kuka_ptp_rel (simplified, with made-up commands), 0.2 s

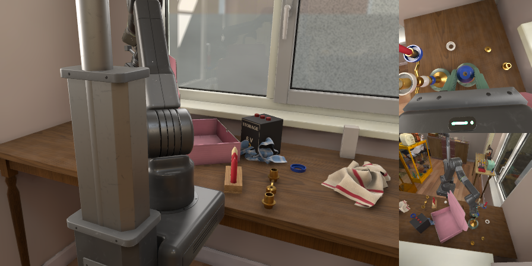R joints -42 46 57 24 55 130, 569 481 1106, 7 52 -85, 99 -14 0, 39. Torso joints 535. Base. Camera -625 -395 1373, 87 39 -31, 41 -91 2

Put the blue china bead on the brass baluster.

PTP_REL {A1 -0.19, A2 0.48, A3 -0.32, A4 -0.03, A5 -0.22, A6 0.12}
GRIP(29.0)
